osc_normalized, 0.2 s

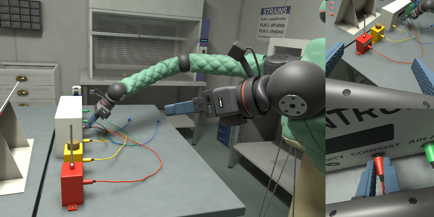R 798 -723 60, 61 -21 -76, -33 -94 0, 13. L 861 25 363, 20 -91 -37, -98 -19 -7, 110. Camera 1222 411 512, -58 -77 -28, -81 58 7

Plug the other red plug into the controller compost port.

[0.043, -0.017, 0.008, 0.000, 0.000, 0.000, 1.00, -0.004, 0.002, 0.002, 0.000, 0.000, 0.000, -1.00]
